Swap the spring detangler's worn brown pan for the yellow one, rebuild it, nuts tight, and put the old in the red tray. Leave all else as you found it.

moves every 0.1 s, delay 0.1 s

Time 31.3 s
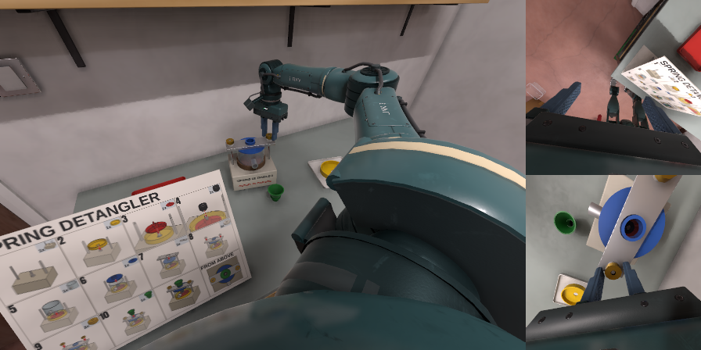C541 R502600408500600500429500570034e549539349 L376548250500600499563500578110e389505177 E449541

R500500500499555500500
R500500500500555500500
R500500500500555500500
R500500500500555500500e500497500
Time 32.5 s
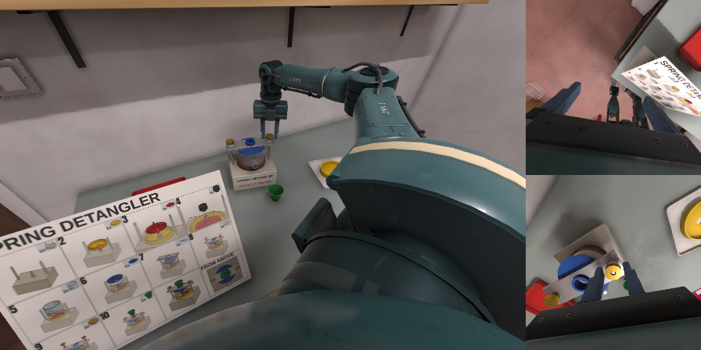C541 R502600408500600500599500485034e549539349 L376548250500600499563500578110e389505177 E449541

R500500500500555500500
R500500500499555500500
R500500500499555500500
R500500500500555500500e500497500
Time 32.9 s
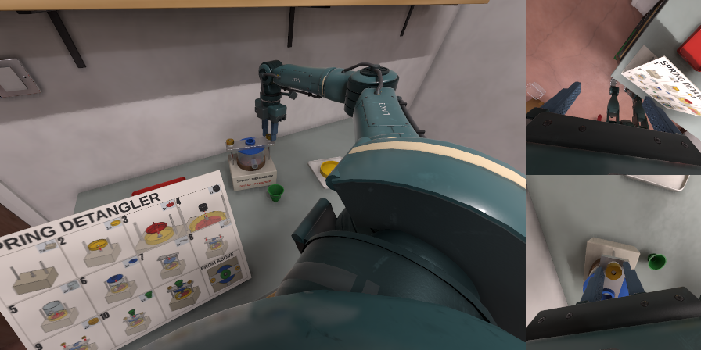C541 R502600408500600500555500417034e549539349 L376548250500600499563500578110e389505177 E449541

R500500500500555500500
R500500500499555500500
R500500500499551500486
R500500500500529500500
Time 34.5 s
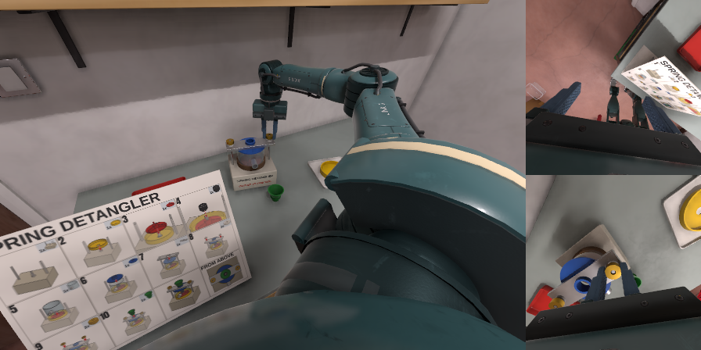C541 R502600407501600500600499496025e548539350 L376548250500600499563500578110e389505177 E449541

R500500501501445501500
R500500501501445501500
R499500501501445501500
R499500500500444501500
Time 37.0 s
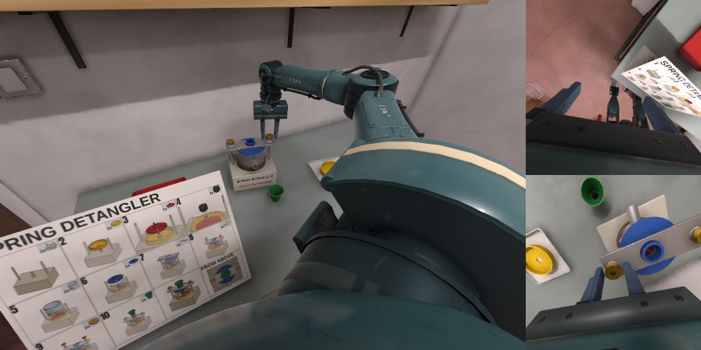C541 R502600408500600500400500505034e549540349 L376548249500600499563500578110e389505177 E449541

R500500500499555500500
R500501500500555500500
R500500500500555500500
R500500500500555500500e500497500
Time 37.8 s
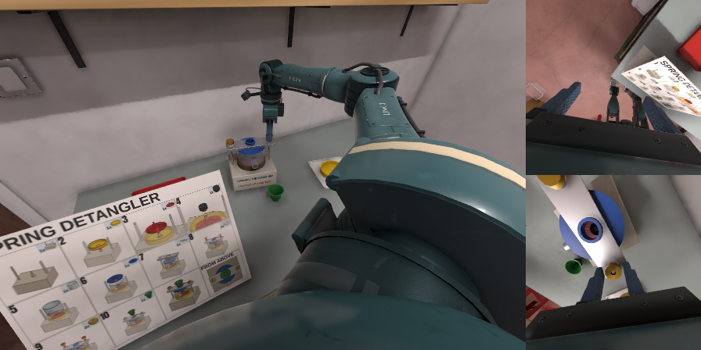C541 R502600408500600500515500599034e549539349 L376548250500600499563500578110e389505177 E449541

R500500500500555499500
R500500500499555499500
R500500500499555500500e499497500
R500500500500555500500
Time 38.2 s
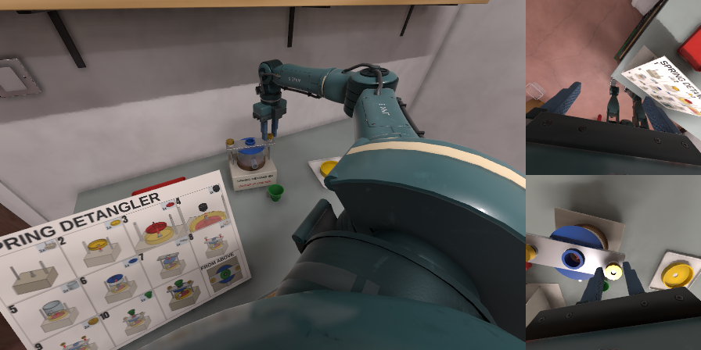C541 R502600408500600500583500555034e548539349 L376548250500600499563500578110e389505177 E449541

R500500500500555500500
R500500500500555500500
R500500500500555500500
R500500500499555500500
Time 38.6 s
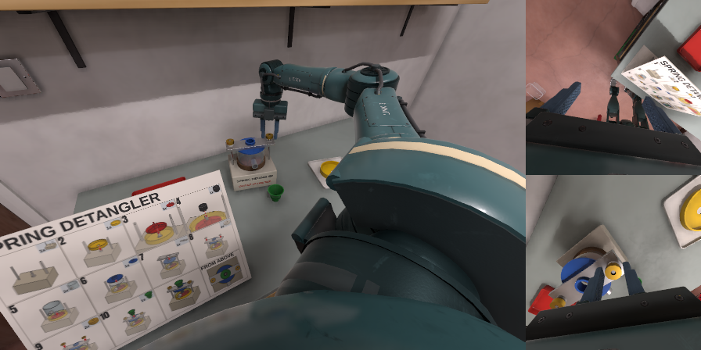C541 R502600408500600500597500475034e549539349 L376548250500600499563500578110e389505177 E449541

R500500500499555500500e498495500
R500500500499555500500
R500499500500555500500
R500500500499555499500
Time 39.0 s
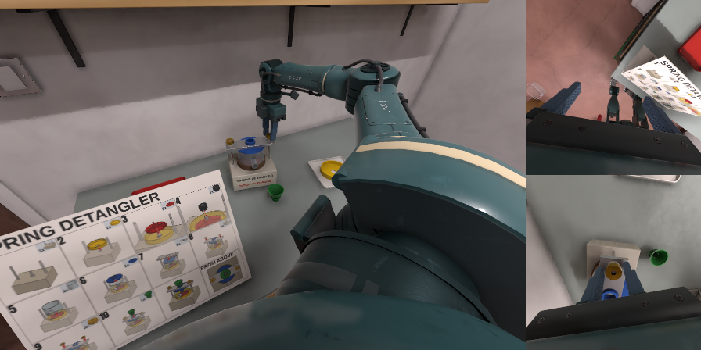C541 R502600408500600500546500411034e549537349 L376548249500600499563500578110e389505177 E449541

R500500500499555500500
R500500500500551500486
R500500500500529500500
R500500500500503500500
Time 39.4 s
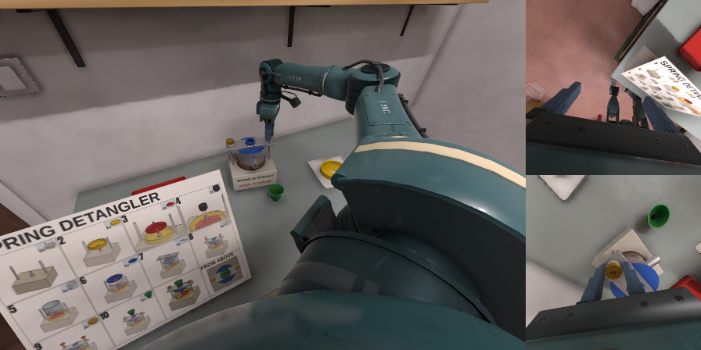C541 R502600408500600500468500405031e549538349 L376548250500600499563500578110e389505177 E449541

R500500500500475500500
R500500500500454500500
R500500500500446500500
R500500500501445500500e500497500
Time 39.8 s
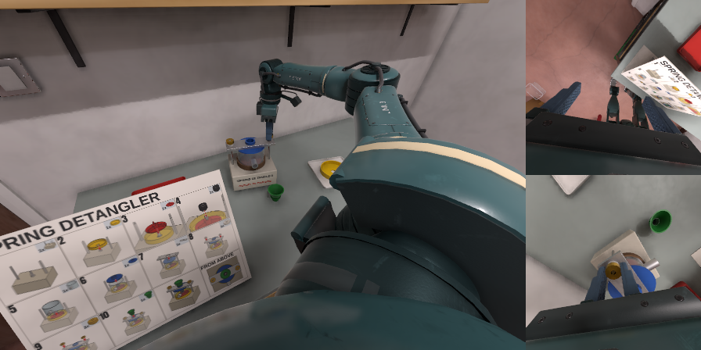C541 R502599407500600500496500400025e549538349 L376548250500600499563500578110e389505177 E449541

R500500500501445500500
R500500500501445500500
R500500500501445500500
R500500500501444501500
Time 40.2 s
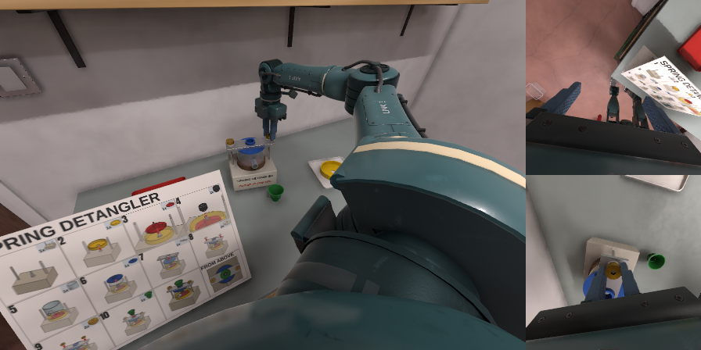C541 R502600407500600500571500430025e548538349 L376548250500600499563500578110e389505177 E449541

R500500500501444501500
R500500500501445501500
R500500500501445501500
R500500500500445500500e499498500
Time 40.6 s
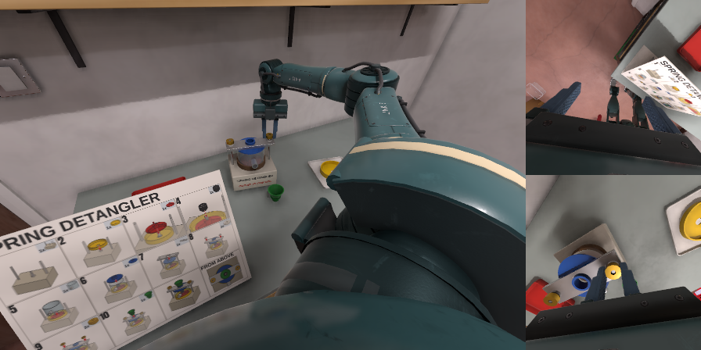C541 R502600407500600500600500507025e549539349 L376548250500600499563500578110e389505177 E449541

R500500500500445500500
R500500500501445501500
R500500500500445501500
R500500500500445500500
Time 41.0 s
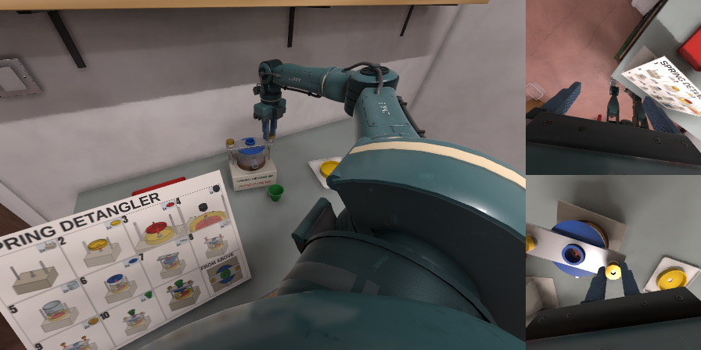C541 R502600407500600500562500578025e549539349 L376548250500600499563500578110e389505177 E449541

R500500500501444500500
R500500500500444501500
R500500500500445500500e500498499
R500500500501445500500
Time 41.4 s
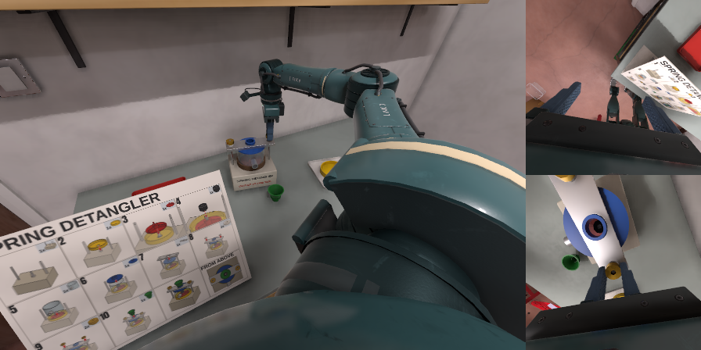C541 R502600407500600500483500599025e549540349 L376548250500600499563500578110e389505177 E449541

R500500500501445501500
R500500500501445501500
R500500500501445500500
R500500500500445500500
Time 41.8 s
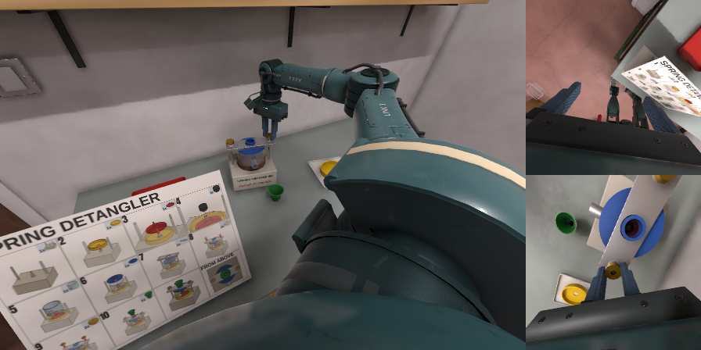C541 R502600407500600500416500554025e549540349 L376548250500600499563500578110e389505177 E449541

R500500500500444501500e499497500
R500500500501448501500
R500500500501468500500
R500500500500489500500
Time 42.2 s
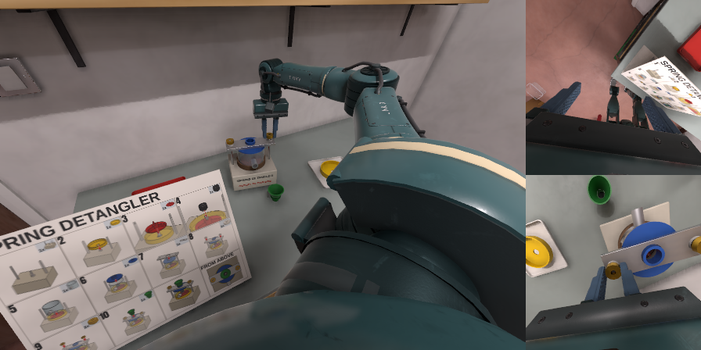C541 R502599408500600500403500475025e549539349 L376548249500600499563500578110e389505177 E449541

hold
hold
R500500500500503500510
R500500500500509500509
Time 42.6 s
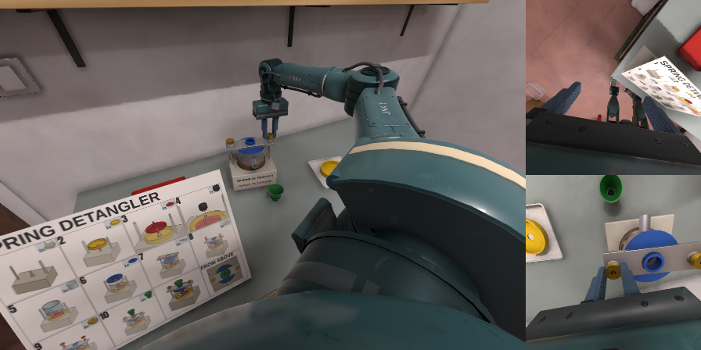C541 R502599408500600500406500465025e549539349 L376548250500600499563500578110e389505177 E449541

R500500500500528500500
R500500500500546500500
R500500500499553500500
R500501500499555500500
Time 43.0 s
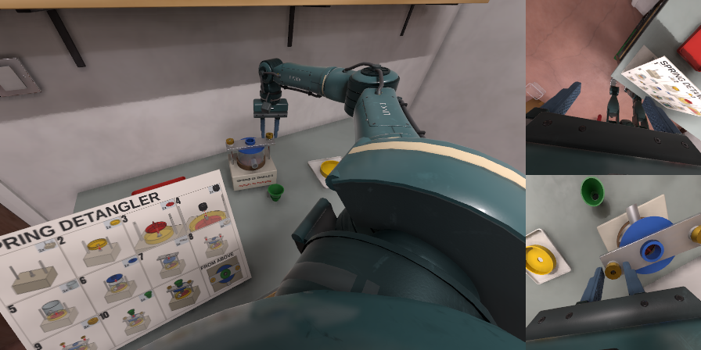C541 R502599408500600500400500505034e549539349 L376548250500600499563500578110e389505177 E449541

R500501500500555500500
R500500500500555500500e500496500
R500499500500556500500
R500499500500555500500
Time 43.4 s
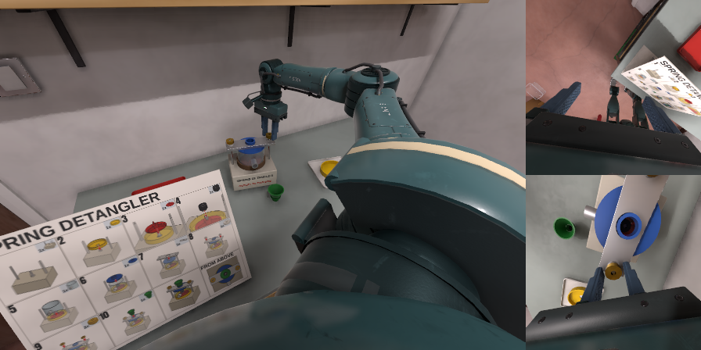C541 R502600407500600500436500577034e549539349 L376548250500600499563500578110e389505177 E449541

R500501500499555500500
R500501500499555500500
R500500500500555500500
R500499500500555500500
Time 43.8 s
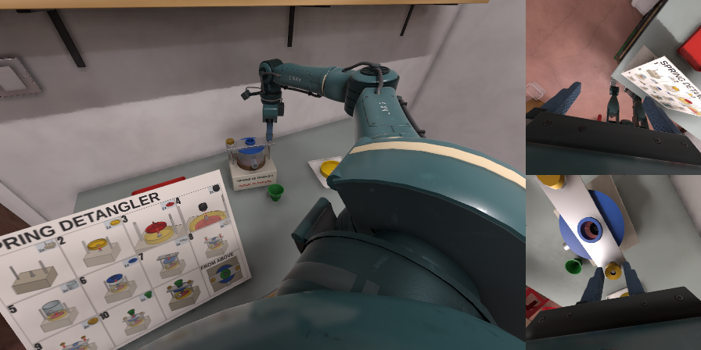C541 R502600408500600500515500599034e549539349 L376548250500600499563500578110e389505177 E449541

R500499500499555500500
R500500500499555500500e499496500
R500501500500556500500
R499500500500555500500
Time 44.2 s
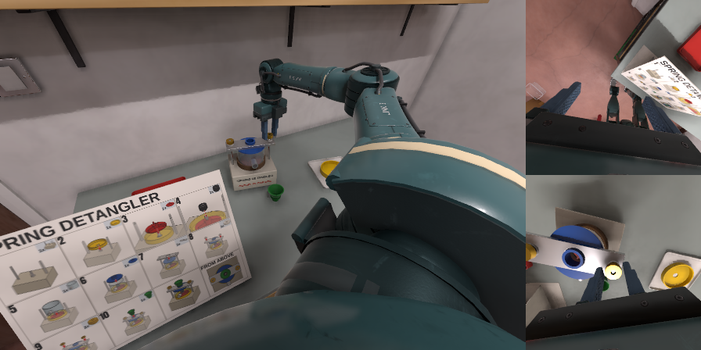C541 R502600408500600500583500555034e549539349 L376548250500600499563500578110e389505177 E449541

R500500500499555499500
R500500500499555500500
R500500500500555500500
R500500500500555500500
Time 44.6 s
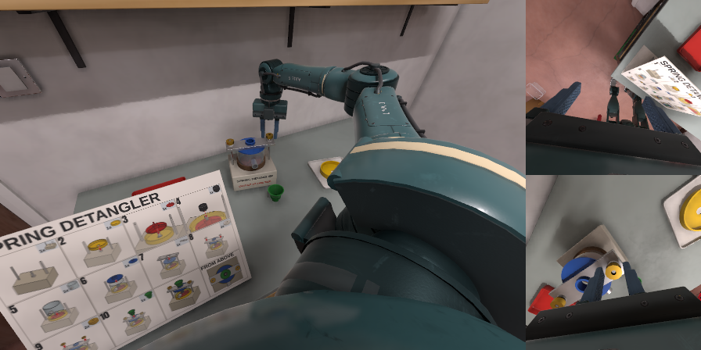C541 R502600408500600500597500475034e549539349 L376548250500600499563500578110e389505177 E449541

R500500500499555500500
R500500500499555500500e499497500
R500500500499556500500
R500499500500556500500
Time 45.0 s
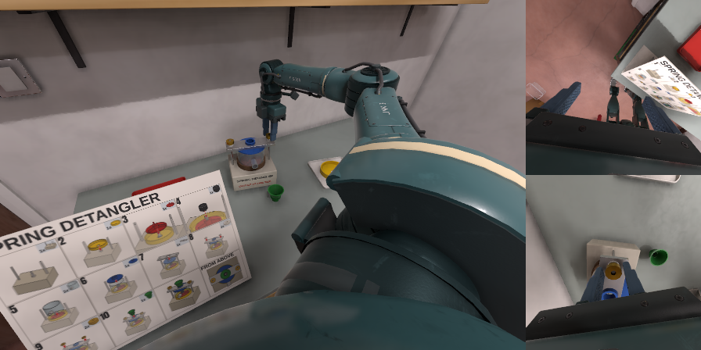C541 R502600408500600500547500412034e549538349 L376548250500600499563500578110e389505177 E449541

R500500500500555499500
R500500500499551500486
R500500500499529500500
R500500500500502500500
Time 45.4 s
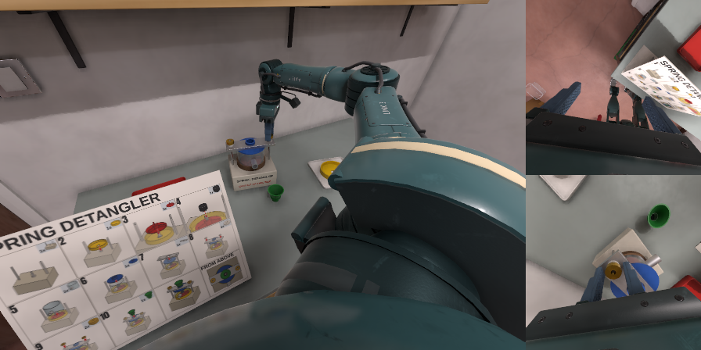C541 R502600408500600500467500406034e549538349 L376548250500600499563500578110e389505177 E449541

R500500500500476500500
R500500500500457500500
R500500500501448500494e500497500
R500500500501447500500
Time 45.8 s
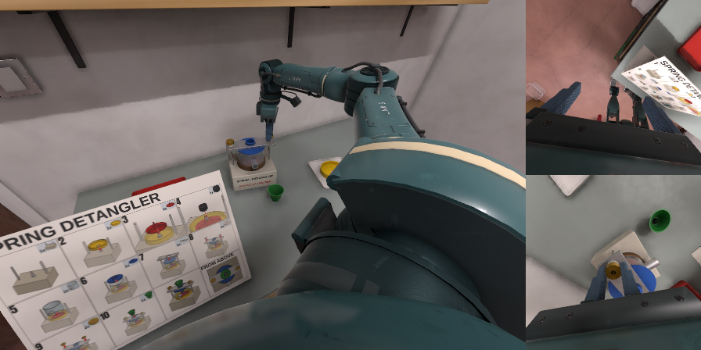C541 R502600408500600500494500400025e549539349 L376548250500600499563500578110e389505177 E449541

R500500500501448500500
R500500500501448501500
R500500500501447501500
R500500500501447500500
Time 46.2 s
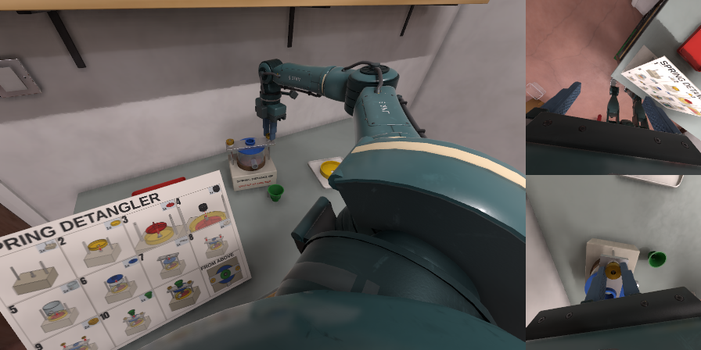C541 R502600407500600500567500426025e549538349 L376548250500600499563500578110e389505177 E449541

R500500500501448500500
R500500500501448501500
R500500500501447501500e501498500
R500500500500447501500
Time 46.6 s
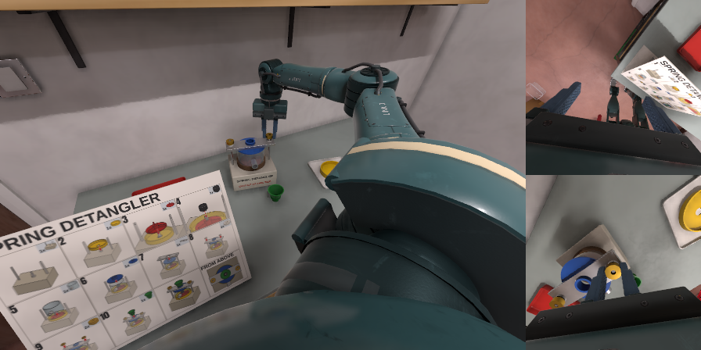C541 R502600407501600500600499496025e549539349 L376548250500600499563500578110e389505177 E449541

R500500500500448501500
R500500500501448501500
R500500500501448501500
R500500500500447500500
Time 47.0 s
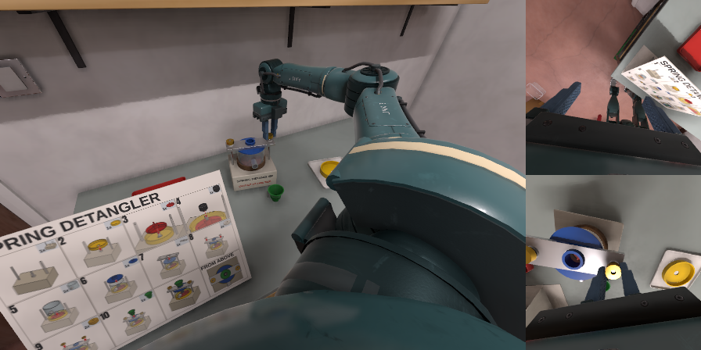C541 R502599407500600500573500569025e549539349 L376548250500600499563500578110e389505177 E449541

R500500500500447500500
R500500500500448501500e500499500
R500500500500448500500
R500500500501447500500
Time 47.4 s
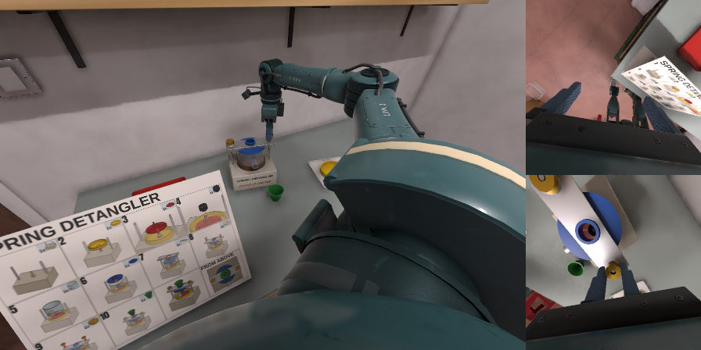C541 R502600407500600500502500600025e549539349 L376548250500600499563500578110e389505177 E449541

R500500500501447501500
R500500500500448501500
R500500500500448500500
R500500500501451500500e500498500
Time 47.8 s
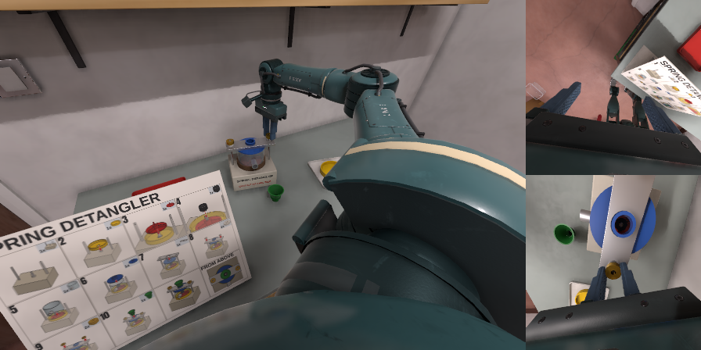C541 R502599408500600500430500571025e549540349 L376548250500600499563500578110e389505177 E449541

R499498500501470500500
R500497500500490500500
R500497500
hold
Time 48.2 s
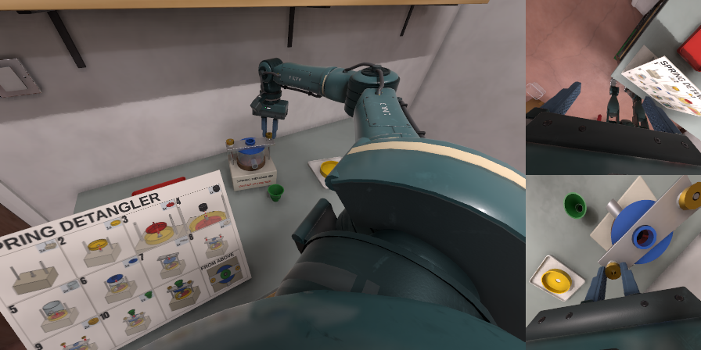C541 R502599407500600500405500532025e549539349 L376548250500600499563500578110e389505177 E449541

hold
hold
R500488500
R501477499500501500500
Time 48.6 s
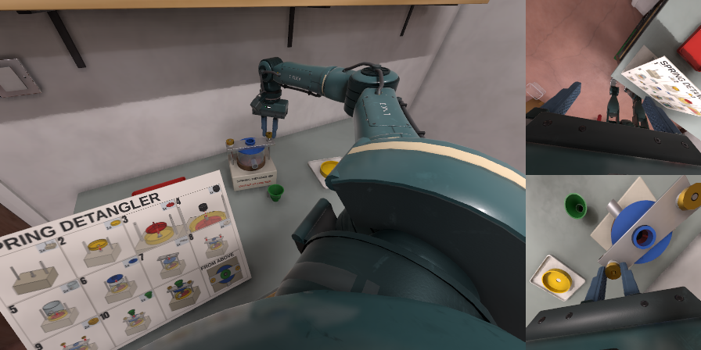C541 R502598407501600500405501532025e549539349 L376548250500600499563500578110e389505177 E449541

R505477495500507500500
R509486491500516500500
R510497489500529500500
R510505489499540500500
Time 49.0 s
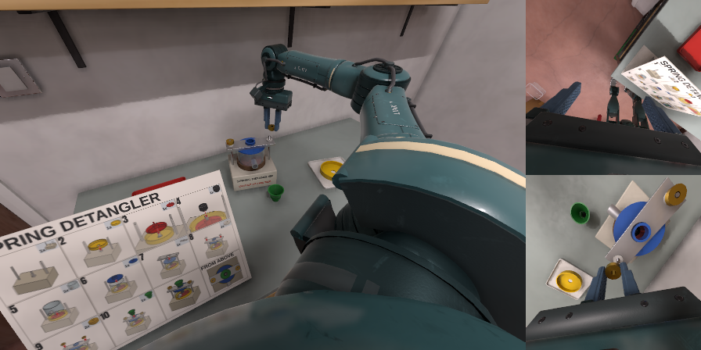C541 R504590405500600501412500548025e552537348 L376548250500600499563500578110e389505177 E449541

R511511488499544500500
R513514486500544500500
R515514485500544500500
R515514485499545500500
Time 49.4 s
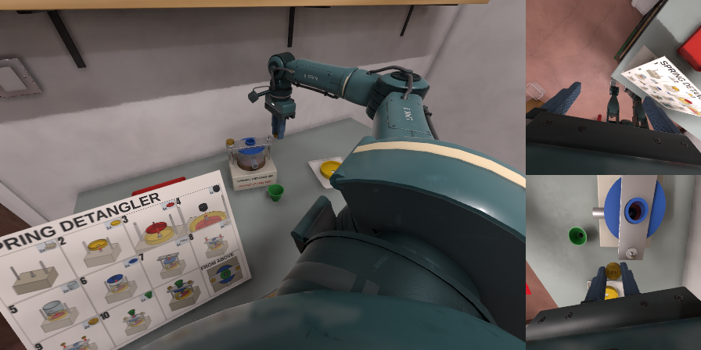C541 R509595399500600501460500592025e560540345 L376548250500600499563500578110e389505177 E449541

R514514485499545500500
R513514485500545500500
R514514485500545500500
R514515485499545500500
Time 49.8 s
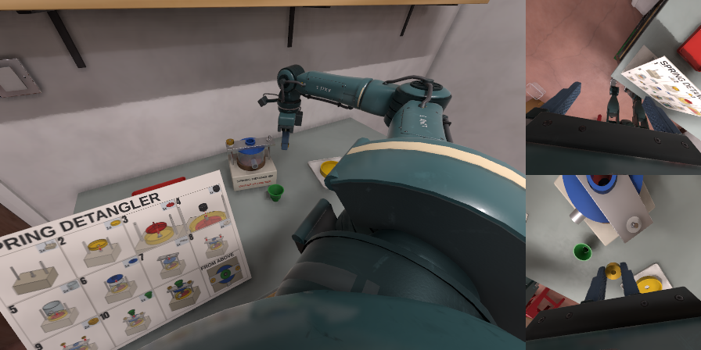C541 R516601392500600500527500596025e568543341 L376548250500600499563500578110e389505177 E449541

R513515486499545500500
R512515487500544500500
R511515488500544500500
R510517490500542500500e510506492 Le500500501
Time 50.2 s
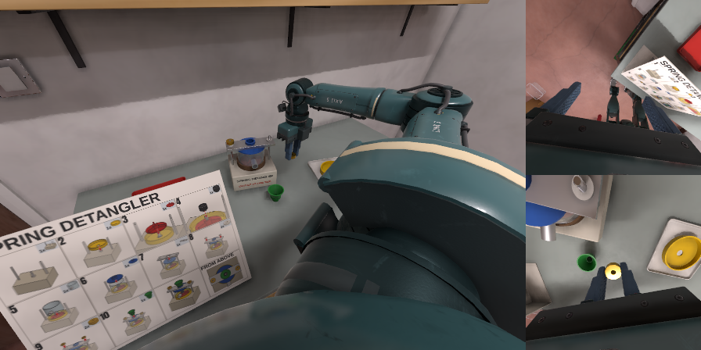C541 R521608386500600500581500558025e575544336 L376548250500600499563500578110e389505177 E449541

R509529491499530500500
R508541492500516500500
R506550494
R501551498500501500500
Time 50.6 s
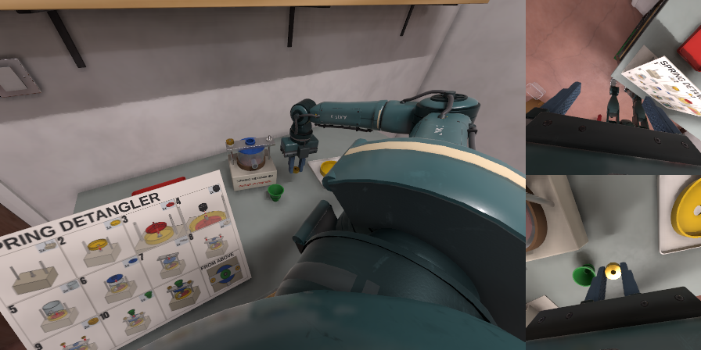C541 R525622382500600500597500524025e578546334 L376548250500600499563500578110e389505177 E449541

R499545501
R500536501
R500523500
R500512500
